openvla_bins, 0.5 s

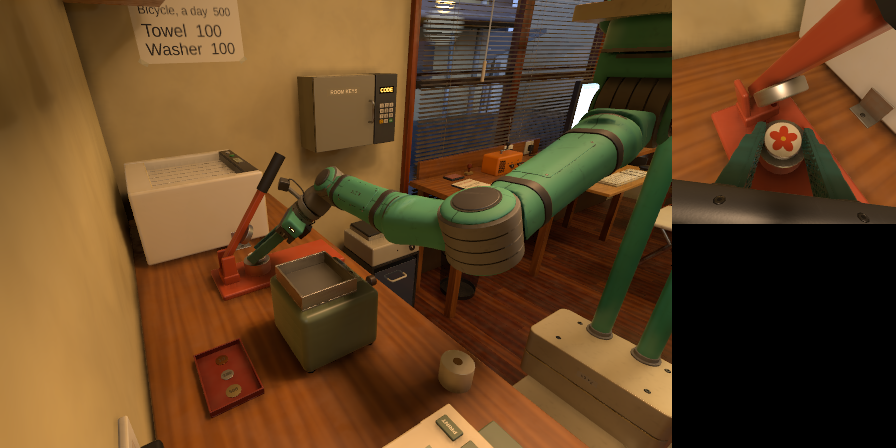R -204 74 901, -73 59 35, 10 -42 90, 46. Camera 1332, -2 -91 -42

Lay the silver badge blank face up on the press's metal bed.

128 128 128 128 128 128 132
